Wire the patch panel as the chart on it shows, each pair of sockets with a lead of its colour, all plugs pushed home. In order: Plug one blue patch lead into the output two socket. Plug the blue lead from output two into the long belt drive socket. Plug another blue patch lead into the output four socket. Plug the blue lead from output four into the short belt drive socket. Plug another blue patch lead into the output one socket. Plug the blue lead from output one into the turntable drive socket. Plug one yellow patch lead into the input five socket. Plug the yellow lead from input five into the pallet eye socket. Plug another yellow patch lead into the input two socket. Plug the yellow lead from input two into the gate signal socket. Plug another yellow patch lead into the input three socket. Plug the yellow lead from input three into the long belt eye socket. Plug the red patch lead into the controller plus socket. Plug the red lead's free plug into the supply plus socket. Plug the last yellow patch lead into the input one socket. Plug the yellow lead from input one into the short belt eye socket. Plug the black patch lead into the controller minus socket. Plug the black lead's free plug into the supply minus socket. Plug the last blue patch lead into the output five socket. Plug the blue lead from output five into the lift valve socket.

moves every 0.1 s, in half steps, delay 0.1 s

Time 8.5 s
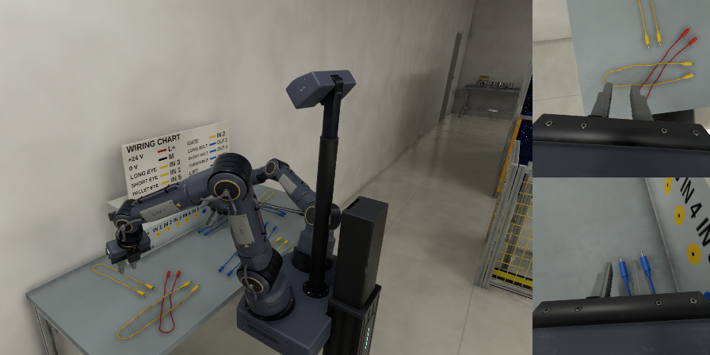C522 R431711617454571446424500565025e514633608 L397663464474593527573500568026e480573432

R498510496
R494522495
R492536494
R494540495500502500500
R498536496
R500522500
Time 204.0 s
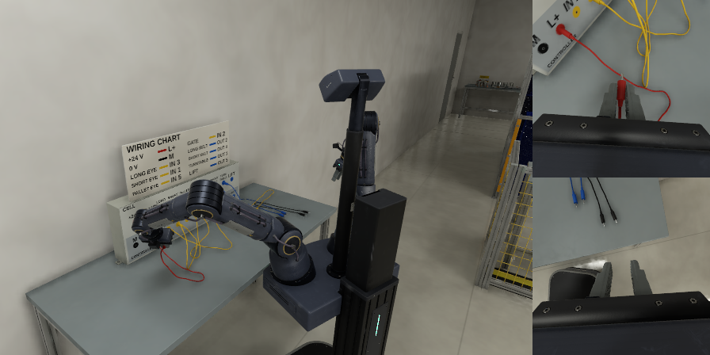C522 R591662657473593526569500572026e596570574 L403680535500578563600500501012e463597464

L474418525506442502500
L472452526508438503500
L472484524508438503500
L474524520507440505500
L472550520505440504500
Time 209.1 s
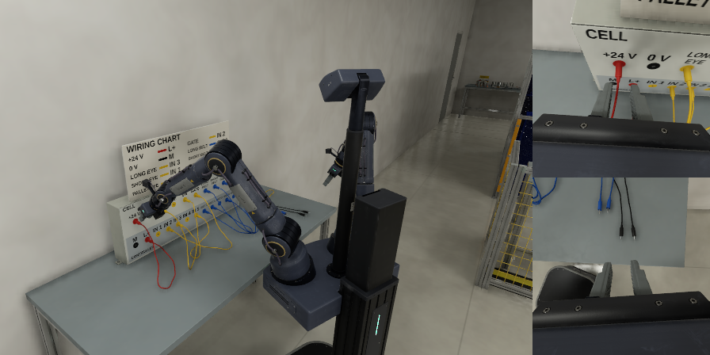C522 R577670658456587520543501590026e596572581 L381667554444570544562500579026e468583496

R415548499506442524500 L626486465477542477500
R416546497504444523500 L622492470473546475500
R420542497503446522500 L615492469474544478500
R433536497501452520500 L599492472476538483500
R448530496498462516500 L581494476479530486500
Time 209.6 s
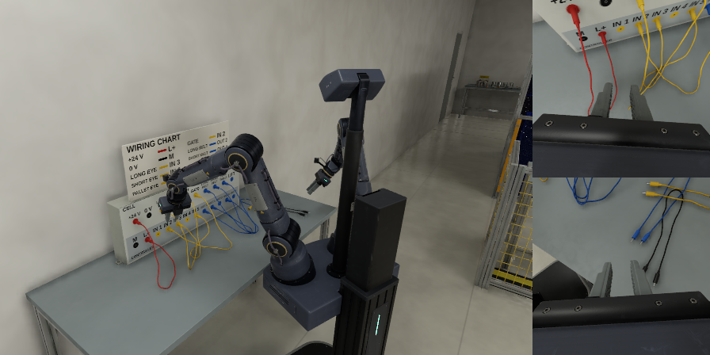C522 R554683658434575494491500600026e587585605 L413663545476588541587501550026e487575484

R463522495498472512500 L557494482484522490500
R474514497499482508500 L538496488489514494500
R484506498501490504500 L524498492493510495500
R492502497499494502500 L517498495
R498500499 L508498496
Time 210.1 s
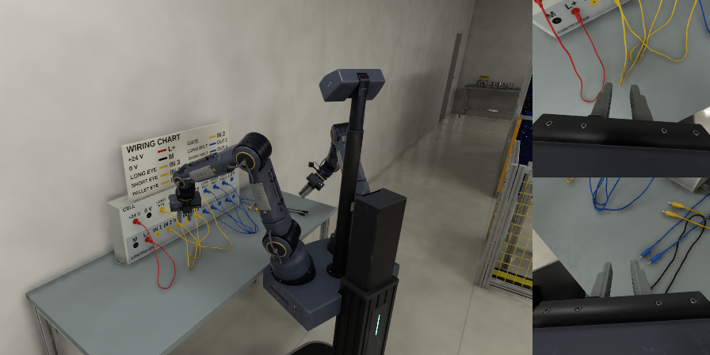C522 R547687657432571482475500597026e584590611 L423662542485592535592500539026e491574483

L503500497498500499500
R501500498 L501500498
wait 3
R503498499
hold
hold
B500498503
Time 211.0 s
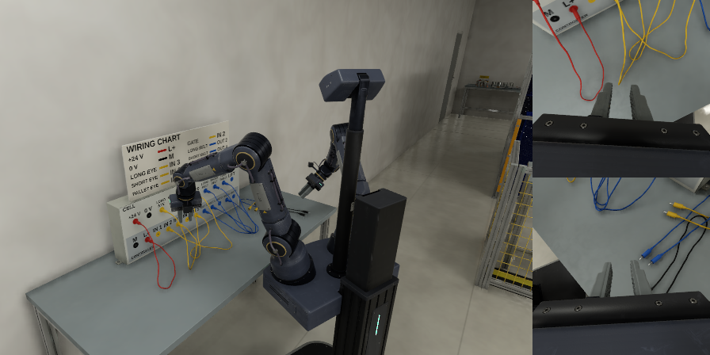C522 R547687657432571482474500597026e584591612 L423662542485593534592500539026e491574483

R502500501 B500491510
B500480520
B501469531
R506500500 B502459542
B502452551
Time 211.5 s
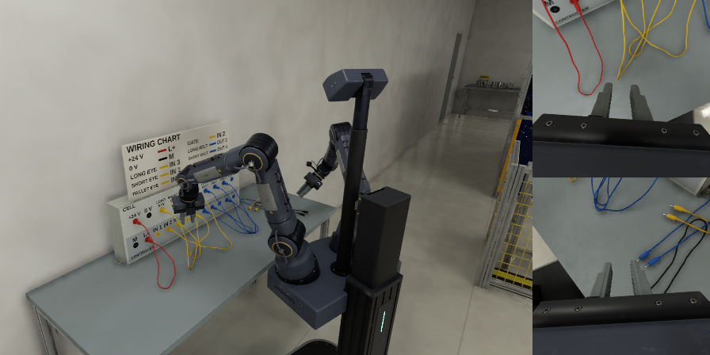C522 R545687661433571477468500595026e585591620 L429662538483593533589500545026e503574484

B502444560
B503438565
B504432571
B505430574
B505430574
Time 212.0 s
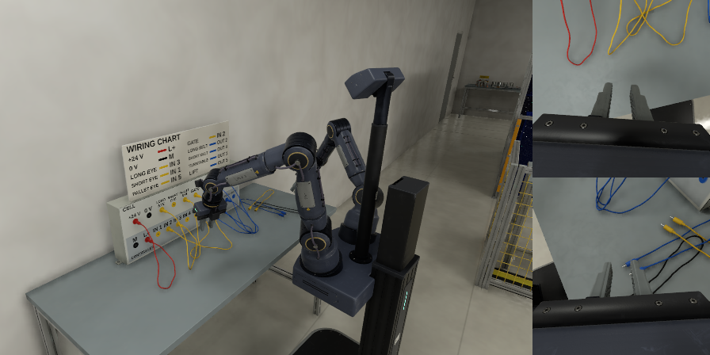C522 R536687673440571463447500585026e584591643 L451662526476593529577500564026e536574491

B505429574
B504431573
B504434570
B503439564
B503446556
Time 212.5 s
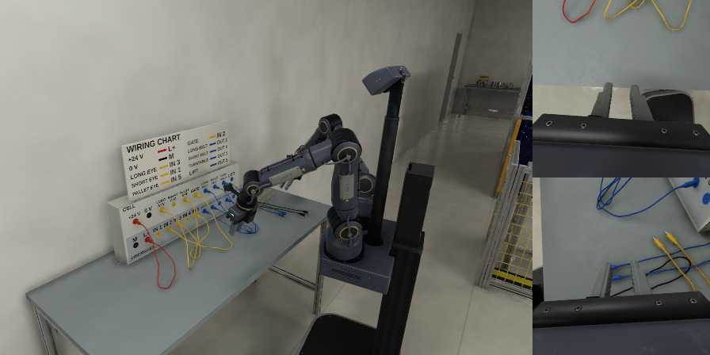C522 R523687684452571448427500569026e577591666 L478662521469593521558500582026e569574507

B502455548
B501463539
B500474528
B500484516
hold
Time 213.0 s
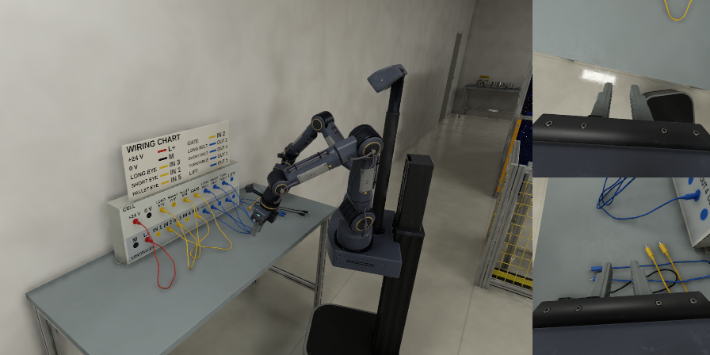C522 R515687689459571442418501558026e571591677 L494662520467593517546500589026e584574518

hold
hold
hold
hold
R483498498
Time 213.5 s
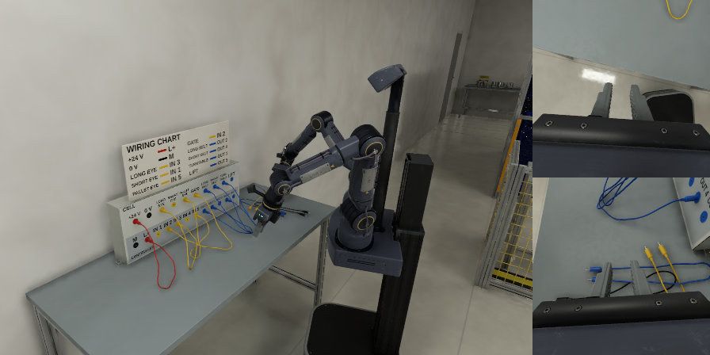C522 R514687688460571442418500557026e571591677 L494662520467593517545500589026e584574519

R460498498
R433504495
R415514496
R414538492
R430560490
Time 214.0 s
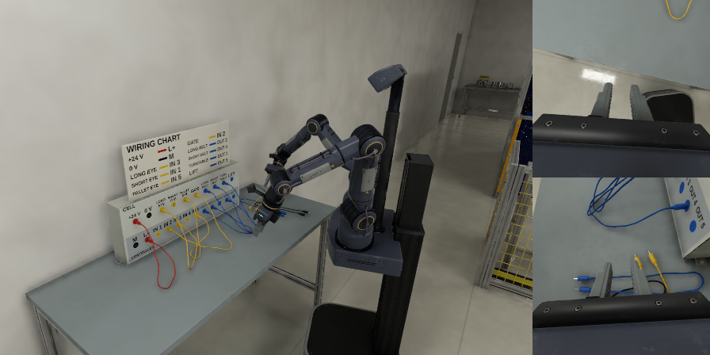C522 R499689688460571442418501557026e562600676 L494663520467593517545500589026e584574519

R454578488
R476582491
R491570492
R497550495
R500526496
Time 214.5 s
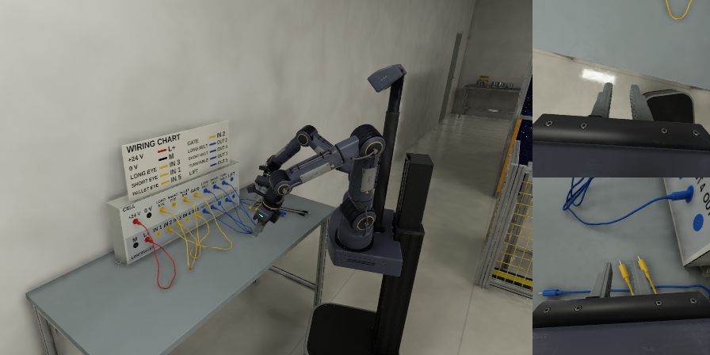C522 R490708685460571442418501557026e553613678 L494662520467593517545500589026e584574519

R502514499
hold
hold
R502500499
hold
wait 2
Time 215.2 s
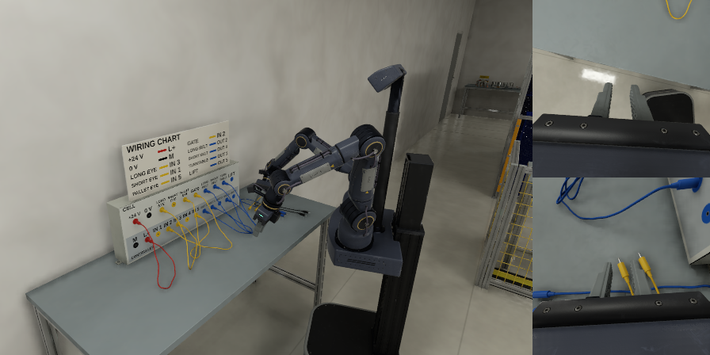C522 R490711685460571442418500557026e552614679 L494662520467593517545500589026e584574519

R499510498501502502500
R495522496
R494536494500504500500
R494542497
R498538497
R499524498
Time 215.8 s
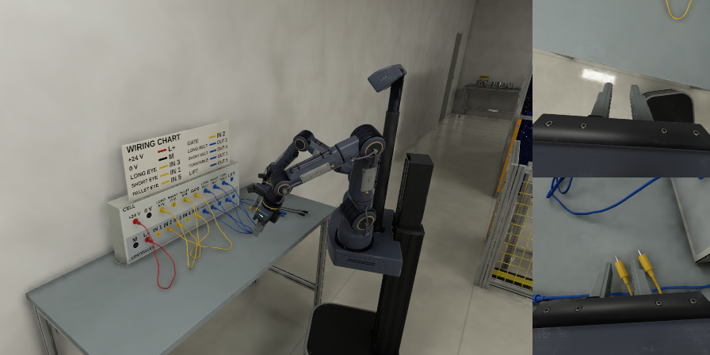C522 R488719684458571443419500559026e550620680 L494663520467593517545500589026e584574519

R502512499
hold
hold
R503498501500500500474
hold
hold
